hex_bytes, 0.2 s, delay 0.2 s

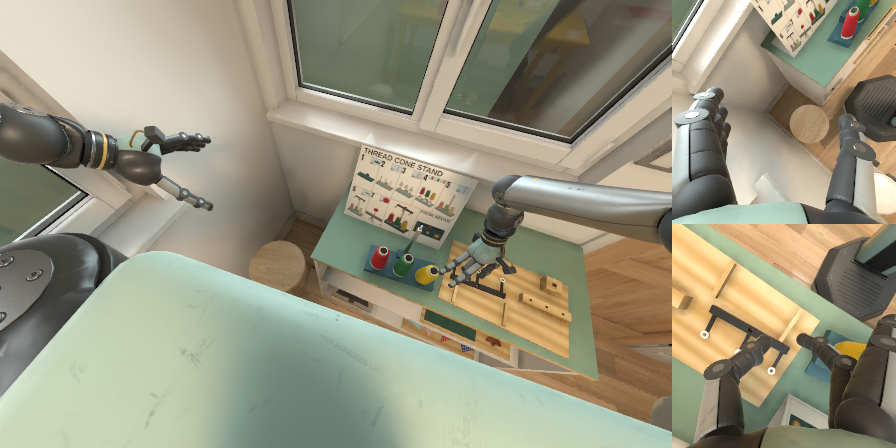R 446 700 221, 4 92 -40, -98 -3 -18, 29, tips 0 -24 145, 23 101 131, 0 22 146, -23 109 123. L -301 375 353, 52 75 41, 20 36 -91, 126, tips 0 76 145, 23 -74 147, 0 -74 147, -23 -74 147. Base. Camera 838, 0 86 51, 100 0 0

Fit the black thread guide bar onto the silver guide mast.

7CD7B286D8C980B657C548008008008008008008008008008007D582A800800800800800800000800800800800800800800800800800800800800800800
